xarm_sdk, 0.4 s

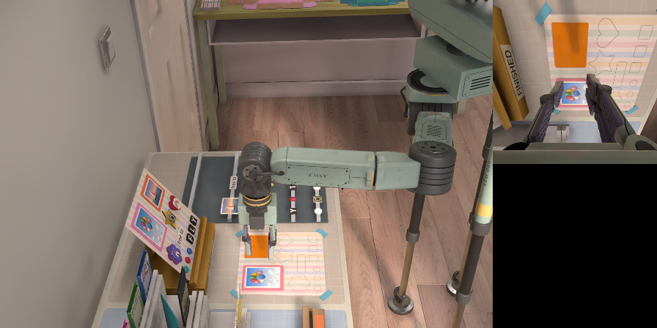R 759 162 56, 0 0 -100, -93 37 0, 39. Base. Camera 1050 1100 1031, -22 -77 -60, -95 32 -6
arm.set_servo_cartesian([758.7, 161.8, 55.8, -179.9, 0.1, -112.0])
arm.set_gripper_position(274)
base.move(0.0, 0.0, 0.0)

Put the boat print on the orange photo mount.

arm.set_servo_cartesian([748.4, 58.1, 60.7, -180.0, 0.0, -112.0])
arm.set_gripper_position(433)
base.move(-0.1, -0.1, 0.0)
